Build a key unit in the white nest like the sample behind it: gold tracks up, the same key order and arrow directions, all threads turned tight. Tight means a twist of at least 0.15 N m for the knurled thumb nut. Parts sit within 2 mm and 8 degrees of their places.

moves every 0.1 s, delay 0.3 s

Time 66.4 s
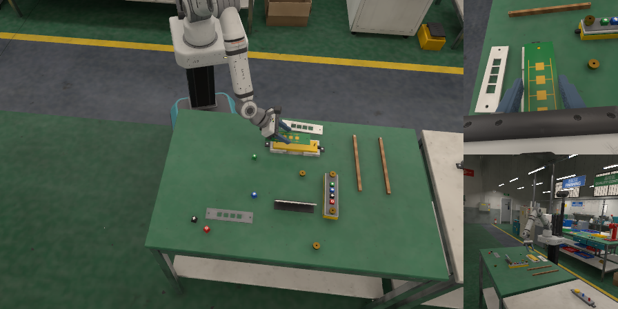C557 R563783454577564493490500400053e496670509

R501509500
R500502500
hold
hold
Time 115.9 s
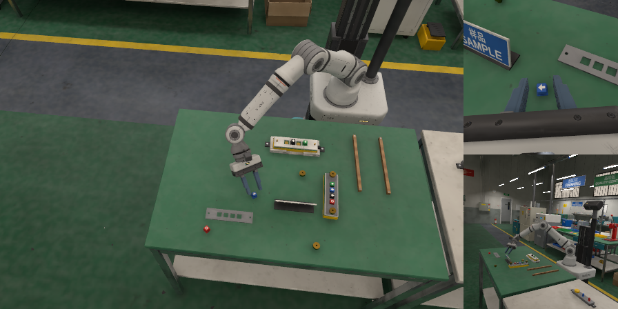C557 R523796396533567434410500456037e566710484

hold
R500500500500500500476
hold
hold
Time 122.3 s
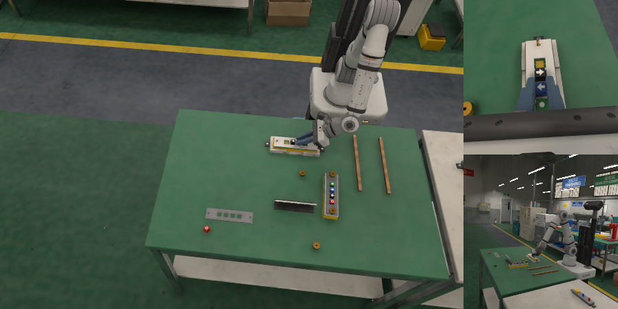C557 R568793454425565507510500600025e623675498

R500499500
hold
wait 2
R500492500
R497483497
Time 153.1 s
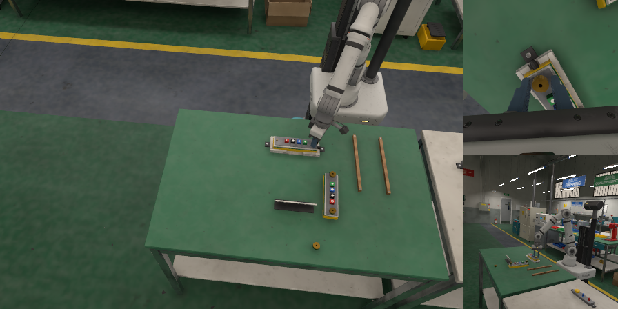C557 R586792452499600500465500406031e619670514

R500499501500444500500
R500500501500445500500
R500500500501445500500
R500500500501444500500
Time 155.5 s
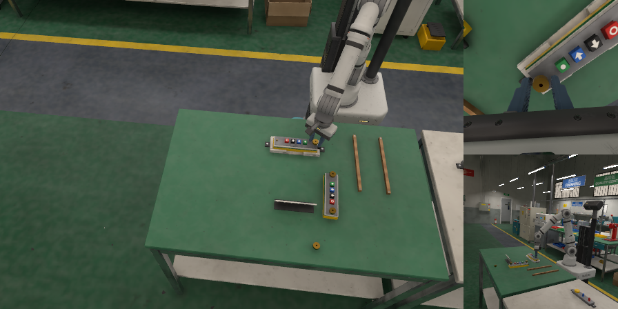C557 R586792453499600500423500564031e619670514

hold
hold
hold
hold
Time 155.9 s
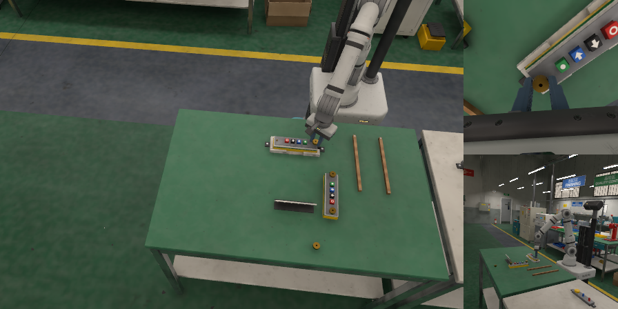C557 R586792452499600500423500564023e619670514

R500500500500523500500
R500500500500547500500
R500500500500556500500
R500500500500556500500
R500501500500556500500
R500501500500556500500
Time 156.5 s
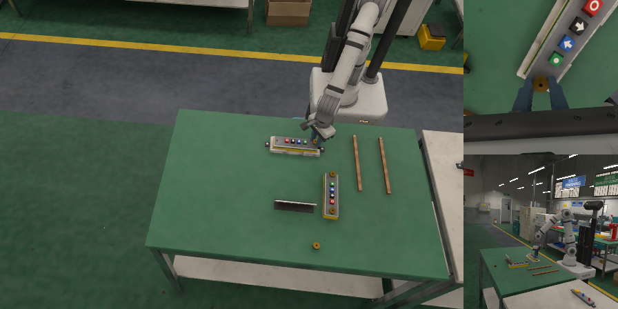C557 R586792452499600500468500595023e619670514

R500500500500555500500
R500500500500555500500
R500501500500556500500
R500501500500556500500
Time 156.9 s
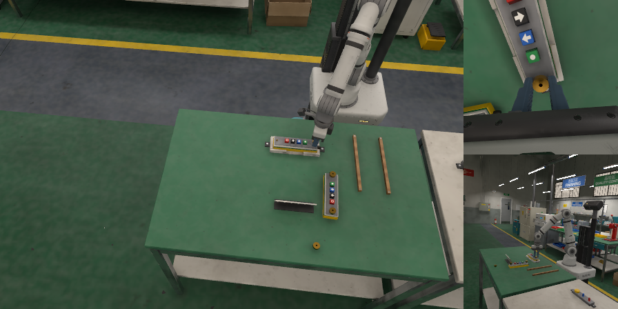C557 R586792452499600500548500588023e619670514

R500500500500556500500
R500500500500556500500
R500500500500556500500
R500501500500556500500
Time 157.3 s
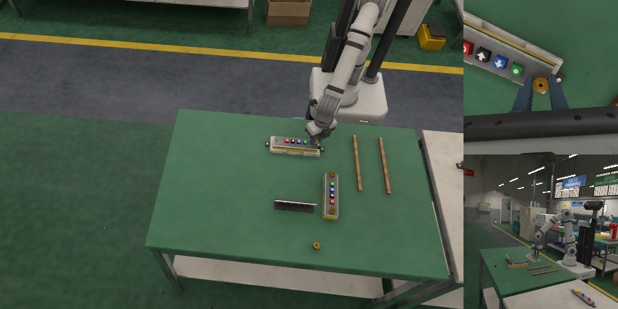C557 R586792452499600500597501523023e619670514

R500500500500556500500
R500500500500556500500
R500500500500556500500
R500501500500556500500
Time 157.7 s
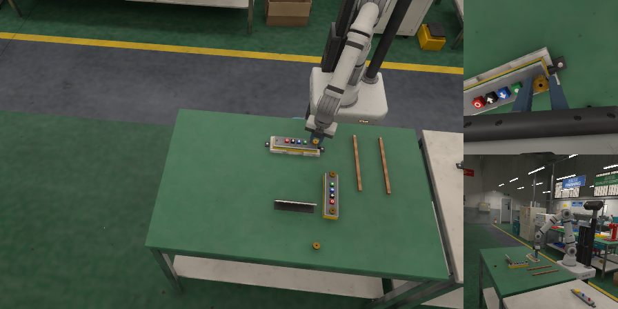C557 R586792452499600500582501443023e619671514

R500500500500556500500
R500500500500556500500
R500500500500556500500
R500500500500556500500
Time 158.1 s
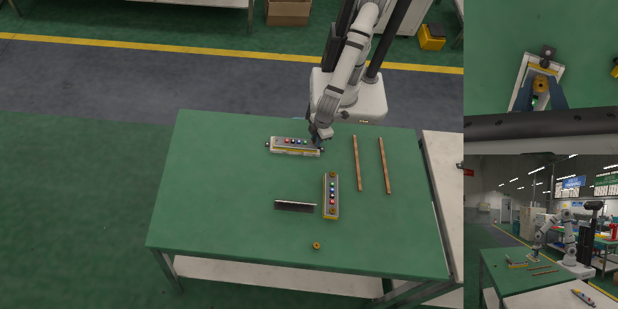C557 R586792452500600500513500401023e619671514

R500500500500556500500
R500500500500556500500
R500500500500556500500
R500500500500556500500
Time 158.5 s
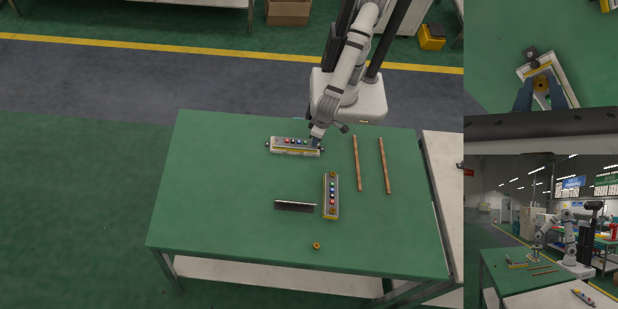C557 R586792452500600500435500424023e619671514

R500500500500556500500
R500500500500552500510
R500500500500533500508
hold
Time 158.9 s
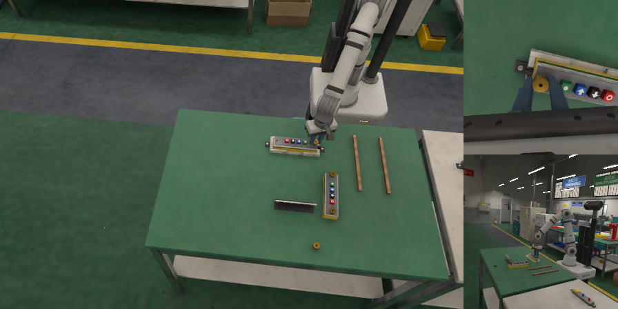C557 R586792452500600500400500498023e619670514

hold
R500500500500496500500
R500500500500477500500
R500500500500456500500
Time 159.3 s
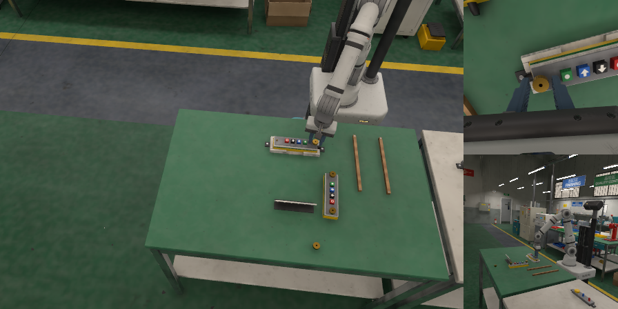C557 R586792452499600500404500527033e619670514

R500500500500446500500
R500500500500444500500
R500500500500444500500
R500500500500444500500
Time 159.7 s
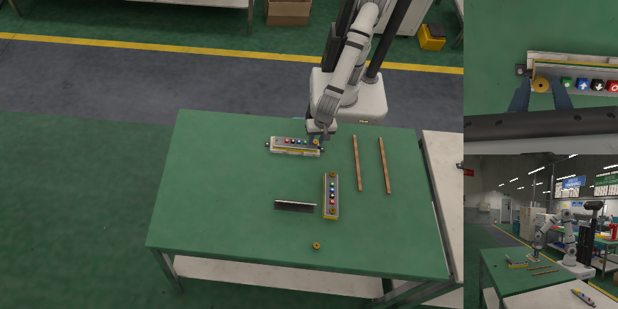C557 R586792452499600500404499473031e619671514

R500500500500444500500
R500500500500444500500
R500500500500444500500
R500499500500444500500
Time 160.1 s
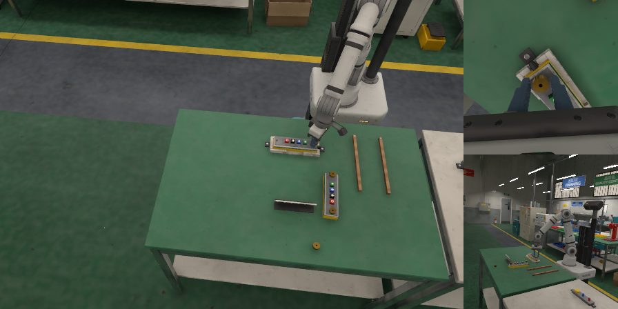C557 R586792452499600500456500410031e619671514

R500499500500444500500
R500500500500444500500
R500500500500445500500
R500500501500445500500
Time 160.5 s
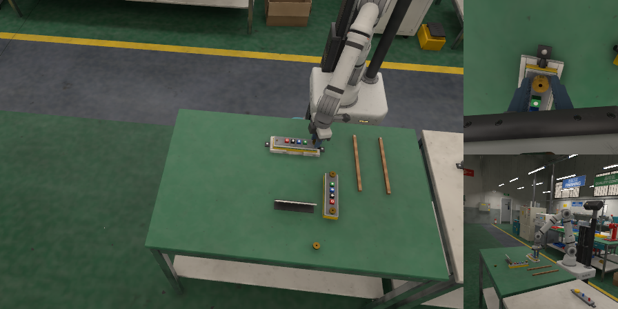C557 R586792452499600500537500407031e619670514

R500500501500444500500
R500500500500444500500
R500500500500444500500
R500499500500444500500
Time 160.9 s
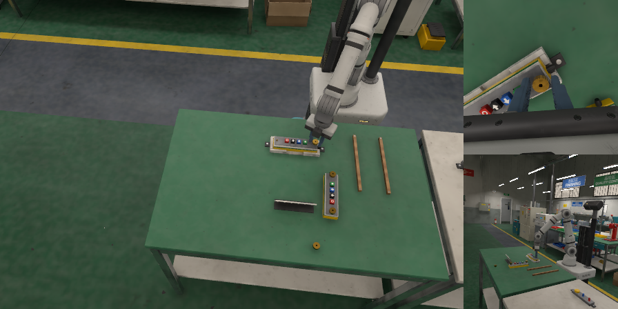C557 R586792453500600500594500465031e619670514

R500499500500444501500
R500500500500444501500
R500500500500444500500
R500500500500444500500
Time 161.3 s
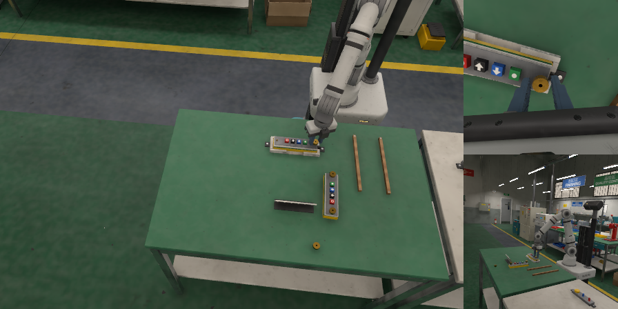C557 R586792452499600500589501546031e619670514

R500500500500444500500
R500500500500444500500
R500500500500445500500
R500500500500445500500
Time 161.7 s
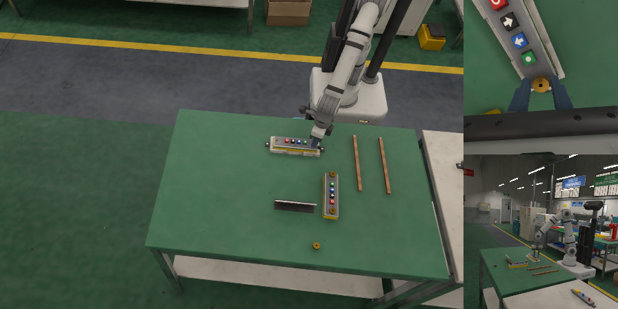C557 R586792452499600500525500597031e619670514

R500499500500444500500
R500499500500447500500
R500500500500467500500
hold
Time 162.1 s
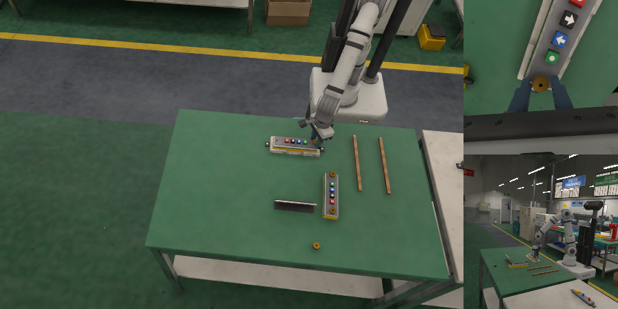C557 R586792452499600500445500583031e619671514

hold
R500500500500500500469
hold
hold
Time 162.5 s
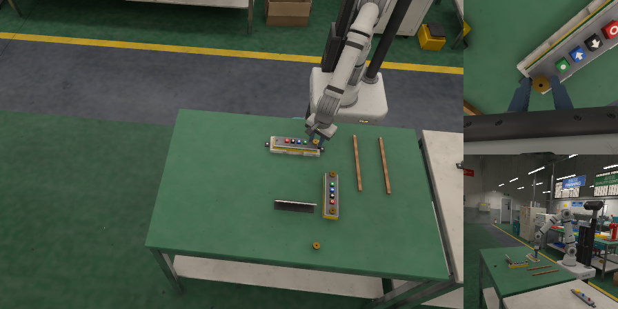C557 R586792452499600500423499564031e619671514

hold
hold
hold
R500499500500523500500
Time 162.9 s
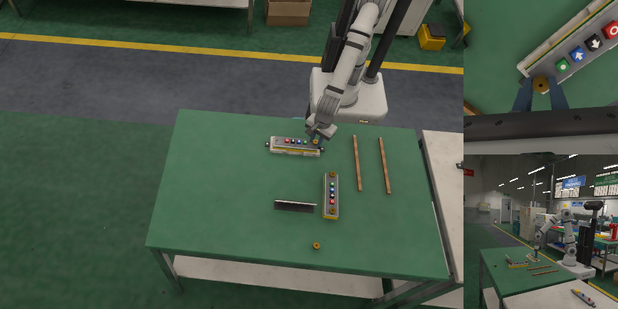C557 R586792452499600500423499564023e619671513

R500500500500547500500
R500500500500555500500
R500500500500555500500
R500500500500556500500
R500500500500556500500
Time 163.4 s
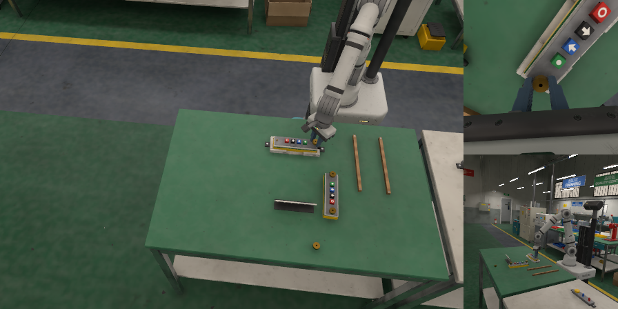C557 R586792452499600500458500591023e619671513

R500500500500556500500
R500500500500556500500
R500500500500556500500
R500500500500556500500
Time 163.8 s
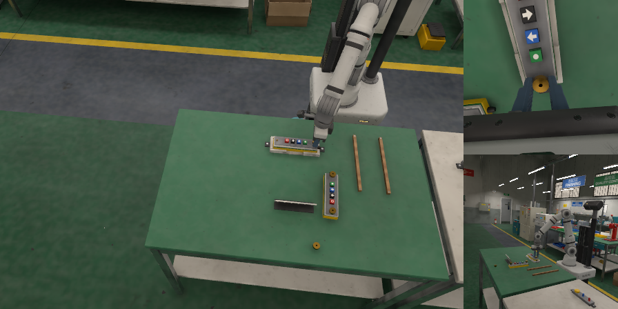C557 R586792452500600500539500592023e619671513

R500500500500556500500
R500500500500556500500
R500500500500556500500
R500500500500556500500
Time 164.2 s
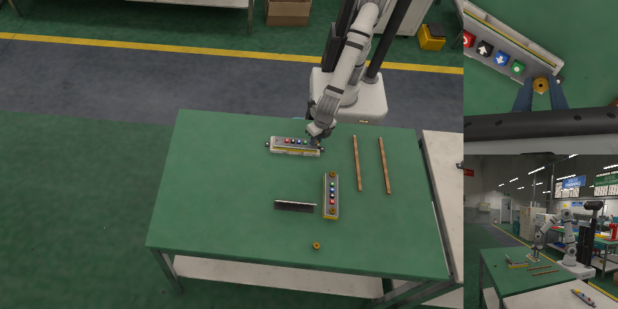C557 R586792452500600500594500533023e619671514

R500500500500556500500
R500500500500556500500
R500500500500556500500
R500500500500556500500
